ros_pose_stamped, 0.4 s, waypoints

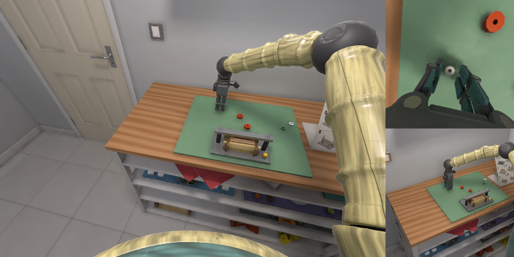R 938 -116 44, 0 0 -100, -98 18 0, 37. Base. Camera 132 3 640, 71 3 -70, 5 -100 0
pose: {position: {x: 0.9384, y: -0.1156, z: 0.0441}, orientation: {x: 0.642, y: -0.767, z: 0.001, w: 0.001}}
gripper: {position: 0.0370}
base: {forward: 0.0000, left: 0.0000, turn_left: 0.000}

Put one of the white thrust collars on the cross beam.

pose: {position: {x: 0.9385, y: -0.1160, z: 0.0314}, orientation: {x: 0.642, y: -0.767, z: 0.001, w: 0.001}}
base: {forward: -0.0001, left: 0.0000, turn_left: 0.000}
